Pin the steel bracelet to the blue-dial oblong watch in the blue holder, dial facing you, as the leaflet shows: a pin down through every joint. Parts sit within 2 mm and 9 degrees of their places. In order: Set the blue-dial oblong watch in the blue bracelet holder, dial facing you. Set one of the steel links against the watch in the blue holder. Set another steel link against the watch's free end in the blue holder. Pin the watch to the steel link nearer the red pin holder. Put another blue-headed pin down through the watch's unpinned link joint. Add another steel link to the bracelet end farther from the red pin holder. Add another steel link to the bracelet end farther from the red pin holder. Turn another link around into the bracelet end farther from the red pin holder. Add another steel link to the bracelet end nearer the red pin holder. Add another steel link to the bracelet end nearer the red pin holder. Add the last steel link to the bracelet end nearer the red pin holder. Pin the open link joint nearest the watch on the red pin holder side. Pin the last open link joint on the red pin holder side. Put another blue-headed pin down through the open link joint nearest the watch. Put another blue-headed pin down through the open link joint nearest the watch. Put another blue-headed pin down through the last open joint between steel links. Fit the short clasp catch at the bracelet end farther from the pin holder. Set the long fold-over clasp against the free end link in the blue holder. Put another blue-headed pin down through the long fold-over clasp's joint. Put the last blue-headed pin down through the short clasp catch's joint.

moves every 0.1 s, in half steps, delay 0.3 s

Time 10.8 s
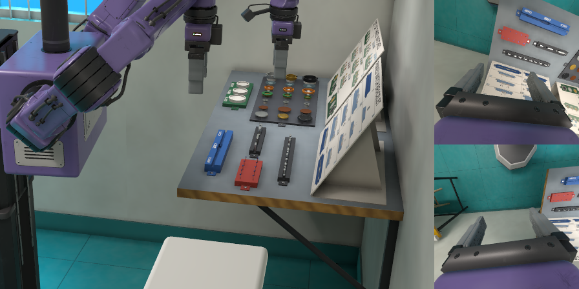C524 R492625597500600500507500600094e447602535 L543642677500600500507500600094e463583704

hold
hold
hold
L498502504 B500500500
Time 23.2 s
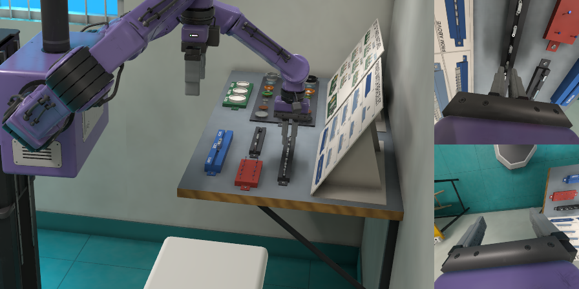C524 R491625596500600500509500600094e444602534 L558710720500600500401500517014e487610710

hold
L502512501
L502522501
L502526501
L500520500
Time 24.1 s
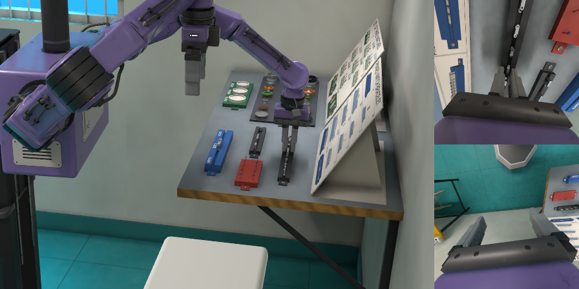C524 R491625596500600500509500600094e444602534 L558714720500600500401500517014e488613710

hold
hold
L500500500
L500488500
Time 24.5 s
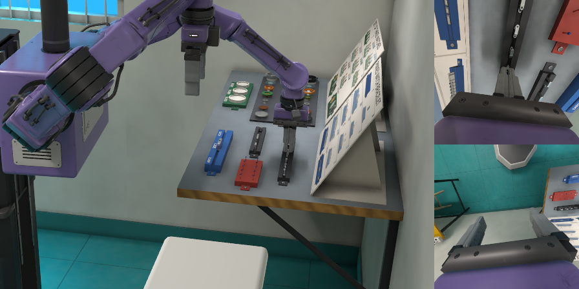C524 R491625596500600500509500600094e444602534 L558714720500600500401500517004e488613710

L500468500
L490450502
L474444506
L447454512
L420472520
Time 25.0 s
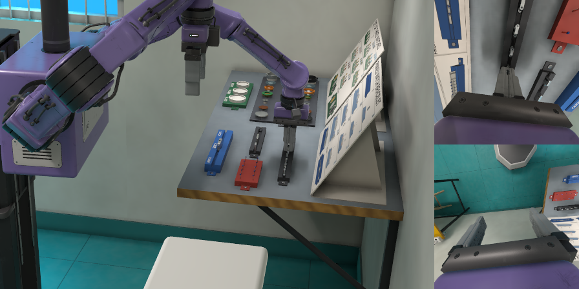C524 R491625596500600500509500600094e444602534 L558713720500600500401500517004e488612710

L397486528
L382494533
L377498535e440434524
L373500533
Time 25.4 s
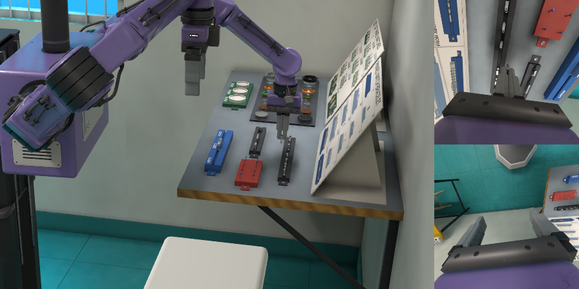C524 R491625596500600500509500600094e444602534 L551705722501600500401501517004e482602710

L377502533
L385504530
L404508527
L429512520
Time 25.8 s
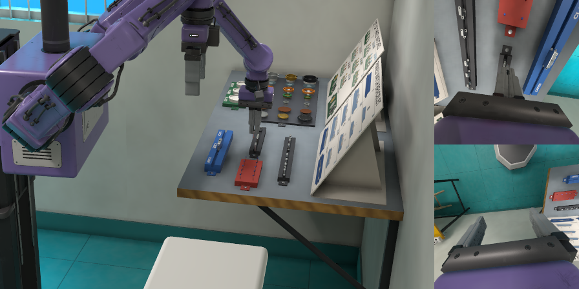C524 R491625596500600500509500600094e444602534 L530704727501600500401501517004e472590714

L456516512
L480520507
L493518501
hold
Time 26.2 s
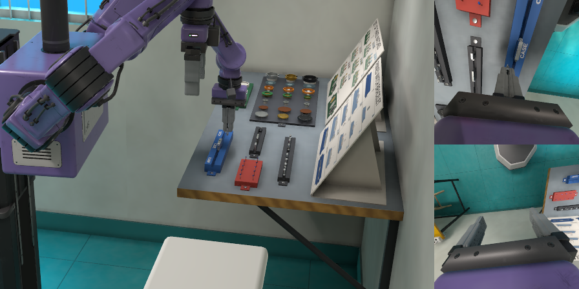C524 R491625596500600500509500600094e444602534 L513705732501600500401501517004e464584717

hold
hold
L500500500
hold
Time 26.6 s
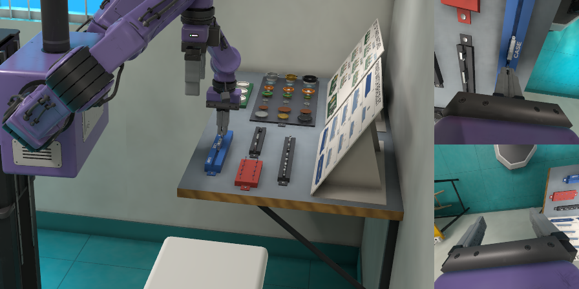C524 R491625596500600500509500600094e444602534 L510708733500600500401500517004e465584718

hold
L502510501
L502518501
L500524500
L500524500
L499518497
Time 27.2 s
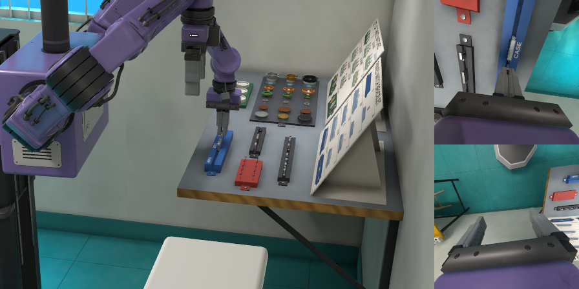C524 R491625596500600500509500600094e444602534 L510709733500600500401500517004e465584718

L499510493
L498504490
L498504488
L498504488
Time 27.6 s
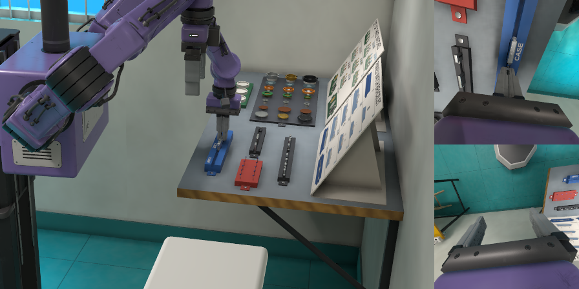C524 R491625596500600500509500600094e444602534 L511712733500600500401500517004e468587718

hold
L499504493
hold
hold
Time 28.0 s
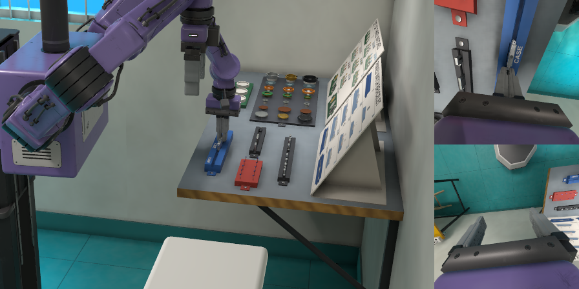C524 R491625596500600500509500600094e444602534 L510712731500600500401500517004e468586717

hold
L501504498499500502510
hold
L500502500
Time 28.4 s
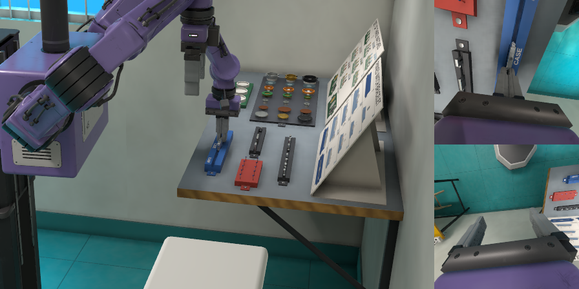C524 R491625596500600500509500600094e444602534 L510712731500600500401500517004e468586717

hold
hold
hold
hold
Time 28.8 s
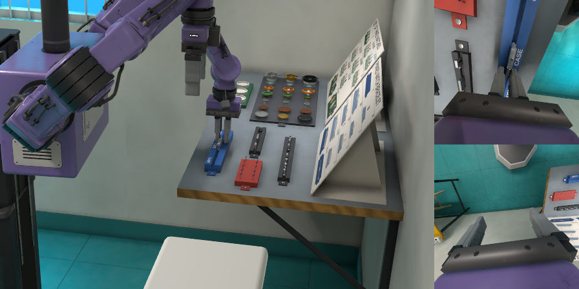C524 R491625596500600500509500600094e444602534 L510713730500600500401500517014e468587717

hold
L500476500
L501456498500504500500
L509452495501524498500
L518466488500552500500
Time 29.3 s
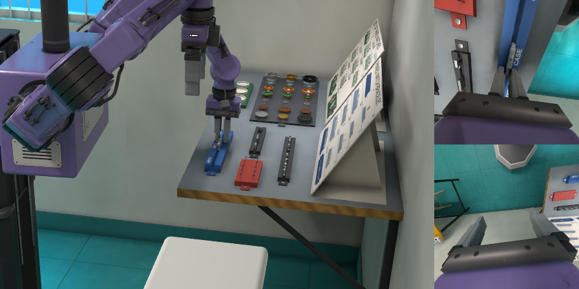C524 R491625596500600500509500600094e444602534 L510713730500600500401500517014e468587717

L537482479500586500500
L555490473500610500500
L566494467500624500500
L569496464500628500500e523530549
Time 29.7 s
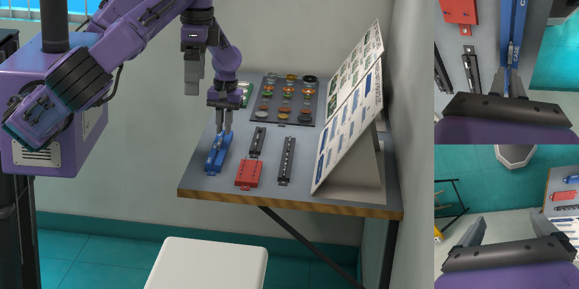C524 R491625596500600500509500600094e444602534 L512706729500600500406500534014e464583717

L570498462500628500500
L570498462500628500500
L572498463500628500500
L572500463498628499500
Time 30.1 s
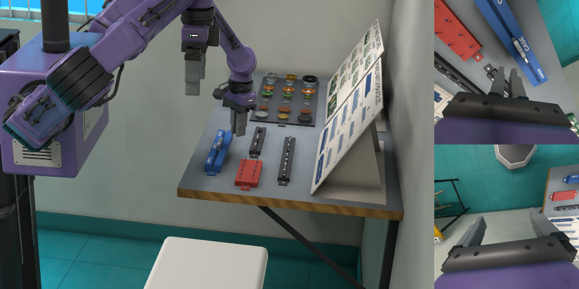C524 R491625596500600500509500600094e444602534 L523705724500600500452500588014e466587723

L573500461498628499500
L570502462498628499500
L570502462501628498500
L570504462501628498500
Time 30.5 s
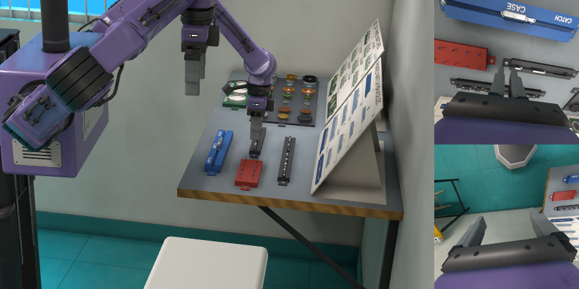C524 R491625596500600500509500600094e444602534 L535705717499600500526500597014e472594730

L568504463499628497500
L560504467498626499500e534566506
L545510476498612499500e528558505
L532518485500592500500e521548502
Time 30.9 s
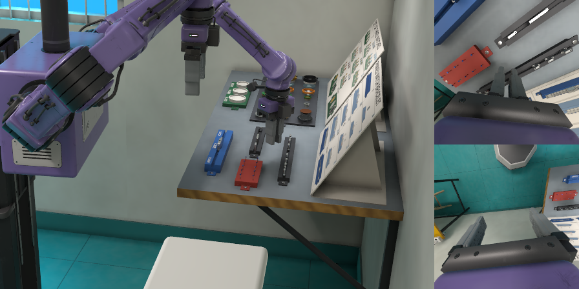C524 R491625596500600500509500600094e444602534 L547705711500600500586500552014e479605733

L517526492501558498500e515534500
L507528494
L501522498
hold
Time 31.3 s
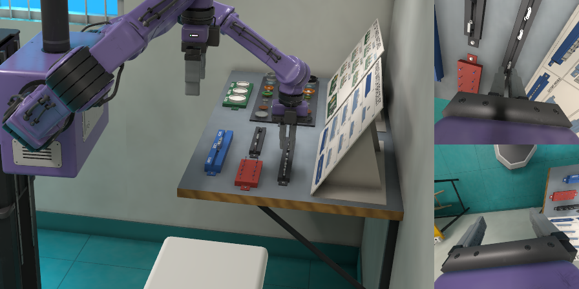C524 R491625596500600500509500600094e444601534 L555707707499600500600501491014e484615734

hold
L500500500
hold
hold
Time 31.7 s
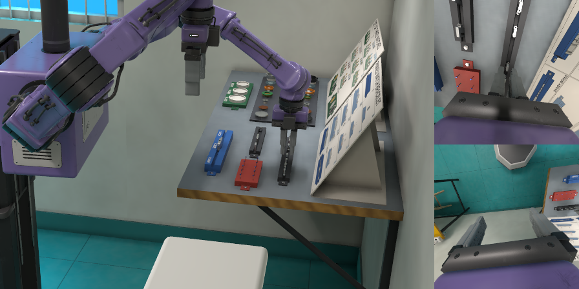C524 R491625596500600500509500600094e444602534 L555710707500600500599500483014e485618733

L500512500
L500522500
L500526500
L501518498
hold
L498504499
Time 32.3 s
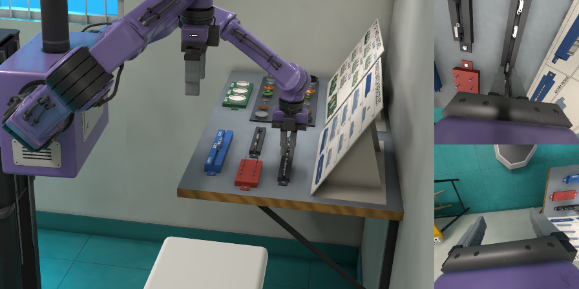C524 R491625596500600500509500600094e444602534 L555712707500600500599500484014e486619733

hold
L500500500500500500486
L500500500
hold
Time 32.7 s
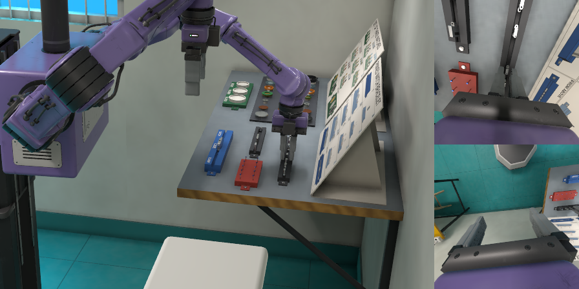C524 R491625596500600500509500600094e444602534 L556714706500600500599500484014e486620733

hold
L500488500
L500466500
L491450501
L473444502
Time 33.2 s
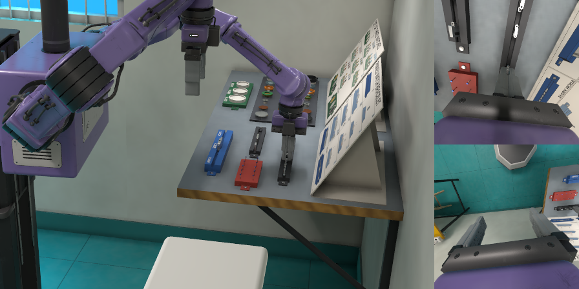C524 R491625596500600500509500600094e444602534 L555715706500600500599500484004e486620733

L446456505
L417472506
L394486509499500502500e442452556
L379494509e436454560
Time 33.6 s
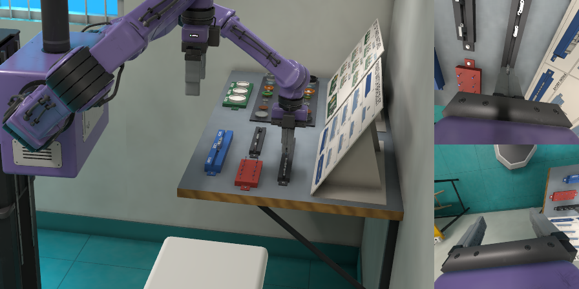C524 R491625596500600500509500600094e444602534 L554708706500600500599500484004e484615734

L372498509e432458558
L369500507e431462551
L372502509
L379504508
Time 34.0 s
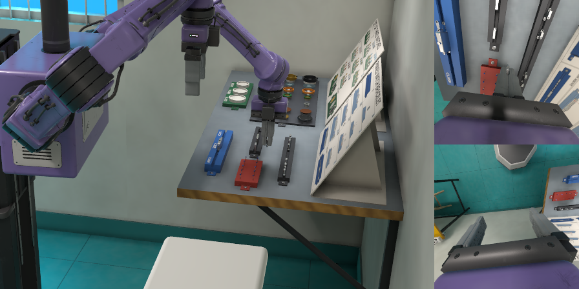C524 R491625596500600500509500600094e444602534 L538704708501600500599499484004e475607743

L399508507
L424512505
L453518504
L478522501
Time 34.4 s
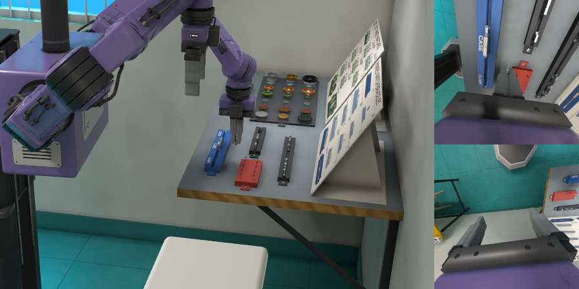C524 R491625596500600500509500600094e444602534 L517704709501600500599499484004e463600751

L493518501
hold
L500504500
hold
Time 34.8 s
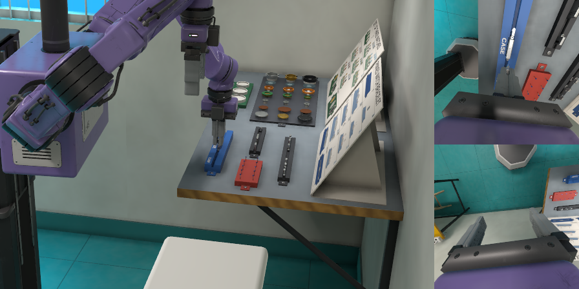C524 R491625596500600500509500600094e444601534 L507707710500600500599500484004e458599753

hold
hold
L500508500e505508504
L500516500
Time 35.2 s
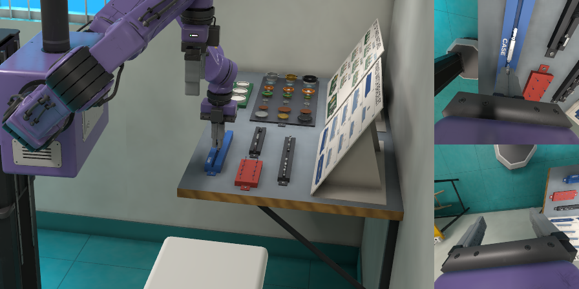C524 R491625596500600500509500600094e444601534 L507708710500600500599500484004e459599753

L500524500
L502524501
L500518504
L501510507
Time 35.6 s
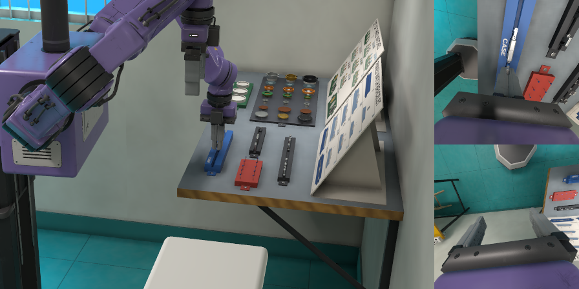C524 R491625596500600500509500600094e444601534 L506710710500600500599500484004e460600753

L502502510
L502502512
L502502512
L502502510
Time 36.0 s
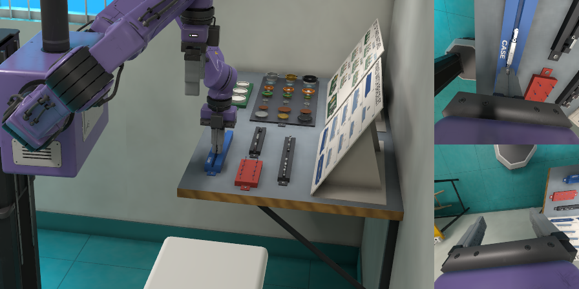C524 R491625596500600500509500600094e444601534 L507713710500600500599500484004e461601753

L501502507
hold
hold
hold
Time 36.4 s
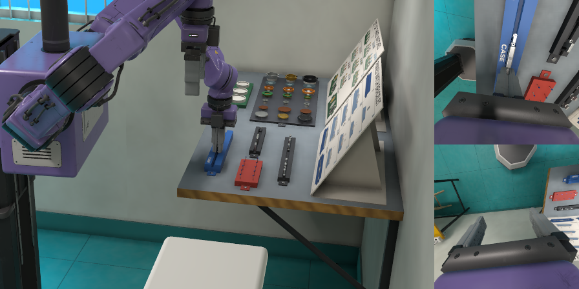C524 R491625596500600500509500600094e444601534 L507713712500600500599500484004e461602754

L501502503500500500510
hold
hold
hold
L498494499
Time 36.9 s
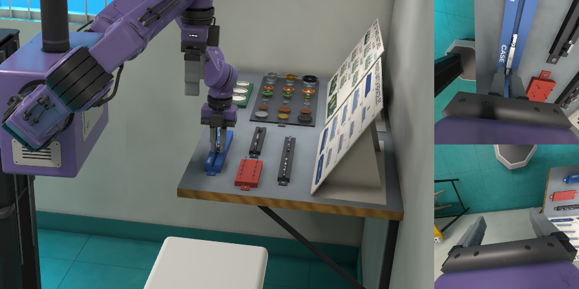C524 R491625596500600500509500600094e444601534 L507713712500600500599500484014e461602754

L498476499
L501458498
L504456484
L511466470
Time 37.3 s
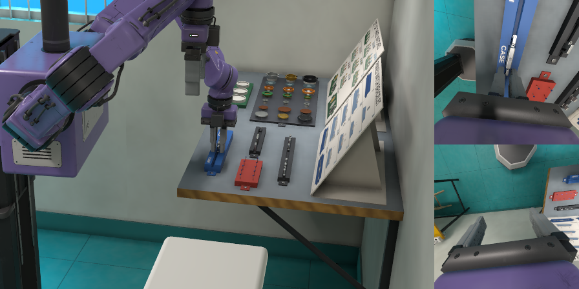C524 R491625596500600500509500600094e444601534 L507712712500600500599500484014e461602754

L520480443e528490464
L528490423e548494449
L534494404e559496434
L536496396e561496424
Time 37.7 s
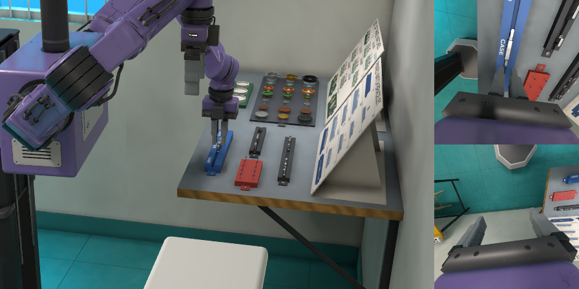C524 R491625596500600500509500600094e444601534 L508706709500600500599500484014e458599753

L535500391e561500417
L535502391e557506418
L533504397
L531506407
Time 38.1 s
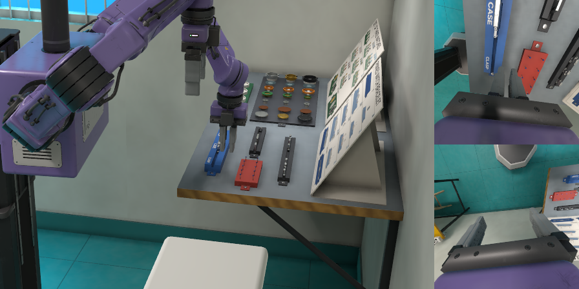C524 R491625596500600500509500600094e444601534 L514705693500600501599500484014e467598743

L526514428
L518522451
L509528473
L505526489
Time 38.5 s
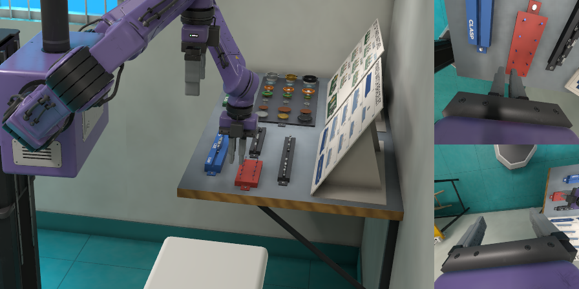C524 R491625596500600500509500600094e444601534 L519705676499600501599501484014e476599729

L501518498
hold
hold
hold
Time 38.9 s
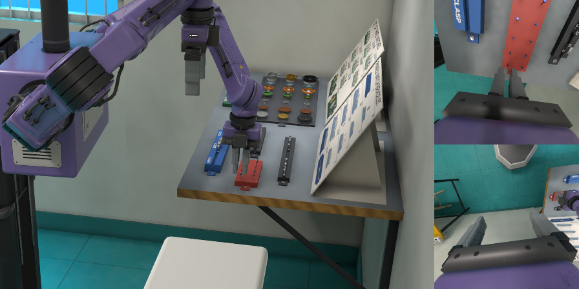C524 R491625596500600500509500600094e444601534 L521710671500600500599500484014e480602722

hold
L502508501
L501516503
L501518503
hold
L500504500
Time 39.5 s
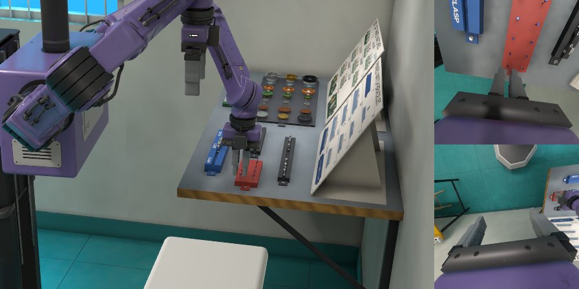C524 R491625596500600500509500600094e444601534 L521711672500600500599500484014e481602722

hold
L498502499500500500486
hold
L500500500
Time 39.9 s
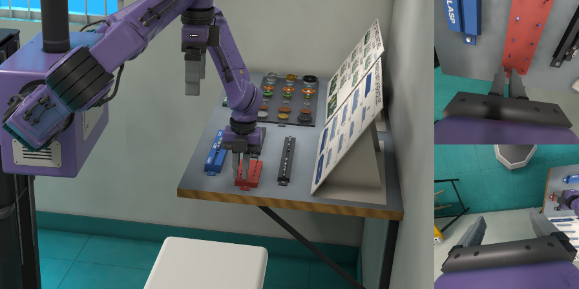C524 R491625596500600500509500600094e444601534 L521713672500600500599500484014e482603722

hold
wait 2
L500482500
L499462502
L494440515
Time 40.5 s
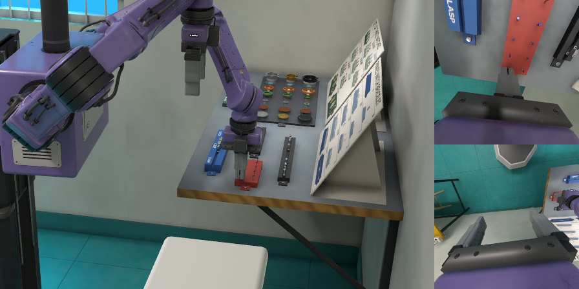C524 R491625596500600500509500600094e444601534 L521713672500600500599500484002e482603722

L489436532e463470545
L479450559e458476563
L474472582e455484575
L467490599e451490579
